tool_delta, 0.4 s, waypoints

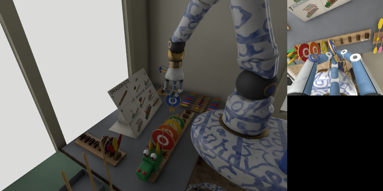R 139 360 683, -1 100 -1, 97 1 25, 1, tips 0 -8 145, 10 5 147, -6 2 146. Base. Camera 592, -2 46 89, 100 4 0

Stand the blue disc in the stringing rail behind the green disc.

R496543546499500523499t500506497i489494494m510495494
